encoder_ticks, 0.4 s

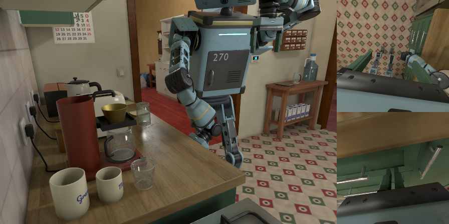R joints 73 25 -134 86 -137 100 -6, 320 -376 701, 15 -87 -48, -98 -19 4, 10. L joints 126 4 -91 82 -69 94 -102, 430 -47 1179, 0 0 -100, 0 -100 0, 110. Torso joints 491. Camera 1194 -714 1215, -91 29 -30, 31 95 -3
2875,2328,520,3027,495,3185,1982,10,3478,2097,1011,2976,1267,3113,885,110,491

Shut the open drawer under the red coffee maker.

2871,2256,562,3066,547,3285,2019,59,3478,2099,1011,2978,1267,3113,885,110,491
